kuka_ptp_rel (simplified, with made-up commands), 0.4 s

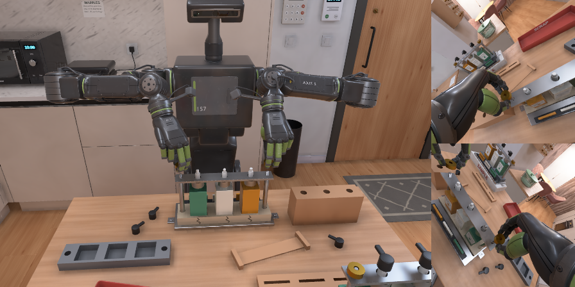R joints 104 51 -89 128 -104 70 -127, 418 -111 205, -1 0 -100, 88 47 -1, 19, tips 15 29 124, 24 65 125, 6 62 124, -10 42 56, -22 42 51. L joints 98 47 -80 134 67 -98 88, 408 143 207, 1 0 -100, -100 -9 -1, 19, tips 15 -30 124, 24 -65 125, 6 -64 124, -10 -42 56, -22 -42 51. Torso joints 465. Base. Camera 1159 -41 664, -88 4 -47, 4 100 0

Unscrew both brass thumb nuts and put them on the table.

R: PTP_REL {A1 -3.85, A2 0.10, A3 -1.48, A4 -6.73, A5 -2.33, A6 -3.83, A7 -5.92}
R: GRIP(3.7)
R: SET_thumb({thumb_x 1.0, thumb_y 0.9, thumb_z -1.0})
R: SET_index({index_x 0.0, index_y -1.0, index_z -1.0})
R: SET_middle({middle_x 0.0, middle_y -1.0, middle_z -1.0})
L: PTP_REL {A1 -2.81, A2 5.13, A3 -0.55, A4 -5.08, A5 -2.95, A6 6.72, A7 -10.38}
L: GRIP(4.0)
L: SET_thumb({thumb_x 0.0, thumb_y -1.1, thumb_z 0.0})
L: SET_index({index_x -0.9, index_y 1.2, index_z -0.1})
L: SET_middle({middle_x 0.1, middle_y 1.1, middle_z 0.2})
L: SET_ring({ring_x 0.2, ring_y -1.1, ring_z -1.2})
